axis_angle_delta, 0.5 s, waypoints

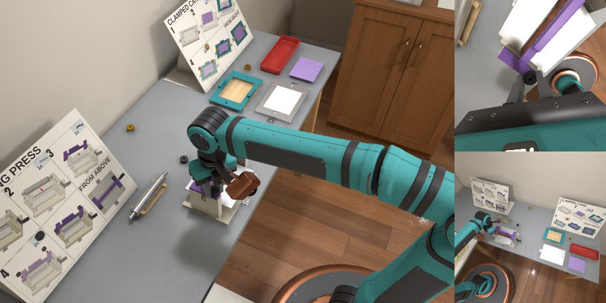R 504 -29 928, 0 0 -100, -59 -81 0, 25. Camera 176 519 1795, 31 -59 -75, -89 -46 -1

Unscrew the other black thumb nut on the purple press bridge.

position: 0.0 0.0 0.0; rotation: -0.02 -0.01 1.00 19.6; gripper: 4.0
